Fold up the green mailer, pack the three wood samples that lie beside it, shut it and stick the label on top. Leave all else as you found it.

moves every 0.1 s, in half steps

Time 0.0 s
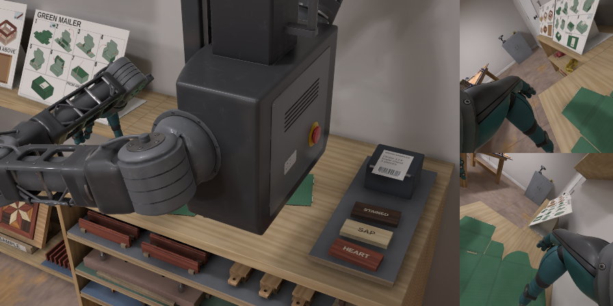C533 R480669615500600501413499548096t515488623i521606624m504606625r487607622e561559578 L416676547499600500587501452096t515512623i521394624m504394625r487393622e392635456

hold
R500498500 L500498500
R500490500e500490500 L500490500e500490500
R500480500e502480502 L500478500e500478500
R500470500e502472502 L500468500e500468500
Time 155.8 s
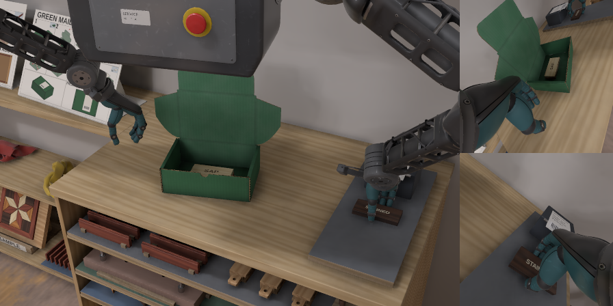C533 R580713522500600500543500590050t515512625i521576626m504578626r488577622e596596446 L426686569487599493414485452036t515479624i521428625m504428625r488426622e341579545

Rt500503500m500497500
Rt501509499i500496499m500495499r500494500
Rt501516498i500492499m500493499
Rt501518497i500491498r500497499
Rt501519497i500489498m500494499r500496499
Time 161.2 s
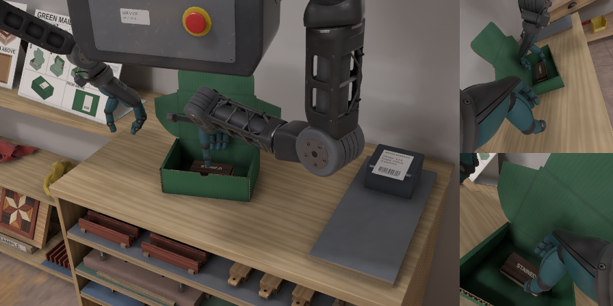C533 R482699566500600500520500598063t515507625i521586626m504586625r488586622e541639478 L423683576485599499401485493036t515479624i521428625m504428625r488426622e342576549

R556458483498480498500t501505500i500498500m500498500e575488484 L500494512500522500500
R552472481496468499500t500502500r500498499 L498494512500522500500
R552480483496464499500t500505500i500497500m500498500 L498494512500522500500
R552484481496462497500t500501500r500499500 L500496512500522500500
R550484481494462497500t500504500i500498500m500498500 L498496512500522500500
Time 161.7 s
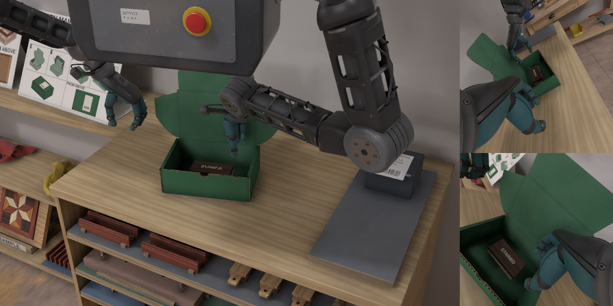C533 R496691561503600497492503600056t515512625i521583626m504583625r488584621e563634475 L423681580486599502402486514036t515479624i521428625m504428625r488426622e343577550

R548486484494464499500t500499500i500500499m500499500r500498500 L499494510500522500500
R546488484496464499500t500504500i500498500m500498500 L499494510498522500500
R544492482496462499500t499500500i500499500m500499500r500498500 L500496512498522500500
R545492486494462499500t500505499i500497500m500498499 L500496512500522500500
R543492488494464499500t500500499i500499500m500499500r500498500 L499496510500522500500
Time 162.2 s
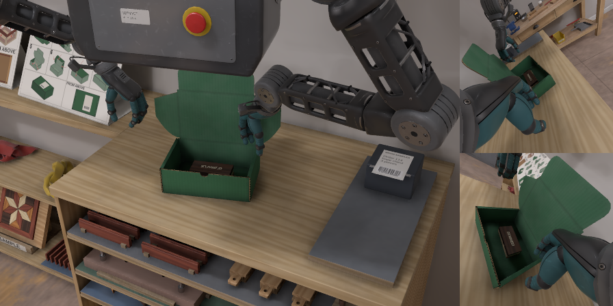C533 R509688556506600494458508591051t515515624i521581625m504581625r488582622e583623478 L423680583487599505407486534036t515479624i521427625m504428625r488426622e345580552

R539492489496464499500t500499500i500499500m500499500 L501494510500522500500
R537494487496464499500t500500501r500498500 L501494510500522500500
R535494491494464499500t500500501i500499500m500499500 L501496510500522500500
R531492494494464499500t500501500r500498500 L501496510500522500500
R528492498496464499500t500505499i500497500m500498500 L503496510500522500500
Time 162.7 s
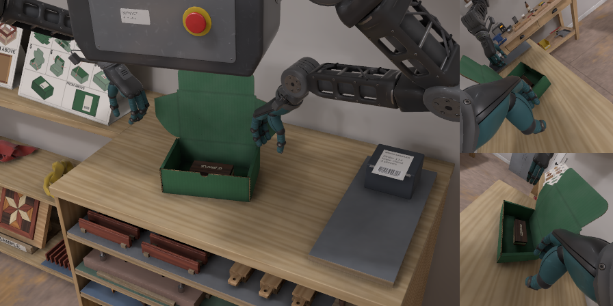C533 R519686554510599492431512571049t515515625i521580625m504580625r488579622e596612483 L423678585488599508416486553036t515479624i521427625m504428625r488426622e347582555

R526492499496462499500t500501500m500498500 L501496510500522500500m500499500
R524490501496462499500t500505500i500497500r500499500 L503496510500522500500
R523490505498462500500t500499500i500499500r500499500 L503496510500522500500
R521490507498462500500t500499500m500499500r500499500 L503496510500522500500
R523490509500464500500t500499500i500499500m500498500r500499500 L505496509500522500500
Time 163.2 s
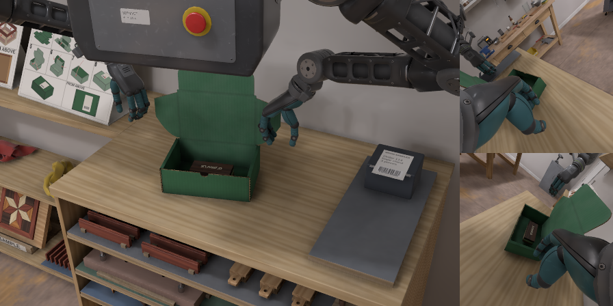C533 R526683555513599494411514542044t515518624i521576625m504578625r488578622e602604489 L424677588490599510429486569037t515479624i521427625m504427625r488426622e349586557

R524490511500464500500r500499500 L505494509500522500500m500501500
R524490513498462500500t500501500m501500500r500498500 L505496507500522500500
R524490517498462500500m500499500 L503496510500522500500
R522490517500462500500m499500500 L505496507500522500500t500499500m500499500r500501500
R522490517500462500500t500505500i500497500m500498500 L505496507500522500500t499500500m500500501
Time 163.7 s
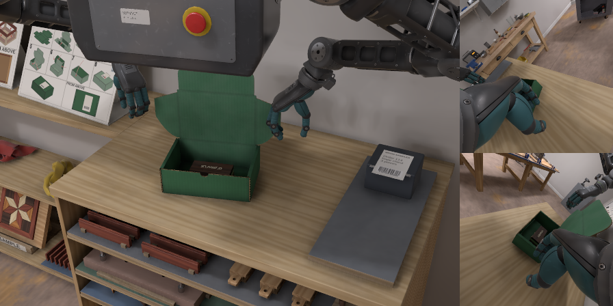C533 R532680559514599499401514509042t515518624i521576625m504576625r488576622e603601495 L425676590493599512445486583036t515479624i521427625m504427625r488427622e353589560

R522490517500462500500t500501500i500499500m501500500r500499500 L505496507500522500500
R521492520500462500500t500504500i500497500m500498500 L505496507500522500500m500501500
R518492518500464500500t500501500i500499500m499500500r500499500 L505496507500522500500t500499500
R514492518500464500500t500499500m500498500r500499500e494496533 L505496509500522500500i500501500
R514492516500464498500t500499500r500499500e494494535 L505496509500522500500
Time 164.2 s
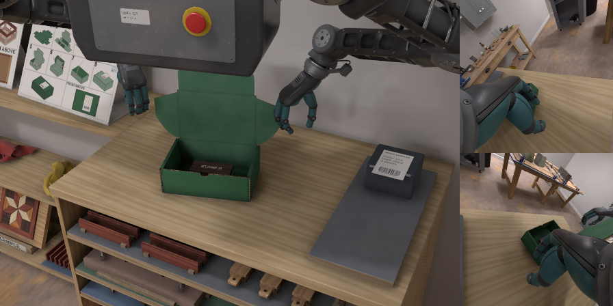C533 R537678563513599504404514475037t515521625i521573625m504574625r488574622e602600503 L427675593496599513464486592035t515478624i521428625m504428625r488427622e356591563

R512492517500462498500r500499500 L505496507500522500500
R510494515500462500500t500501500i500499500r500499500 L505496507502522500500r500501500
R508494515500464500500i500499500 L505498507502522500500m500501500
R506492517500464500500t500502500r500499500 L505498509500522500500t500499500m500501500
R502492518500464500500t500501500m500499500 L505498509500522500500
